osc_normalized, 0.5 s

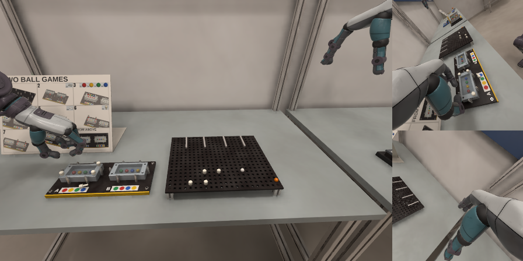R 603 -676 1138, 0 0 -100, 100 0 0, 119, tips 21 -14 152, 30 130 154, 6 130 155. L 843 163 877, 0 1 -100, 14 99 1, 13, tips 24 -34 134, 26 -81 135, 9 -54 91. Base. Head -23 31. Camera 262 -35 1247, 79 -34 -52, -39 -92 0

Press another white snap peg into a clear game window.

[0.000, 0.000, 0.000, 0.000, 0.000, 0.000, -1.00, 0.000, 0.000, 0.000, 0.000, 0.000, 0.000, 0.000, 0.000, 0.000, -0.276, -0.134, 0.031, -0.044, -0.269, 0.040, 0.72, 0.000, 0.000, 0.000, 0.000, 0.000, 0.000, 0.000, 0.000, 0.000, 0.000, 0.000, 0.000, 0.000, 0.000]
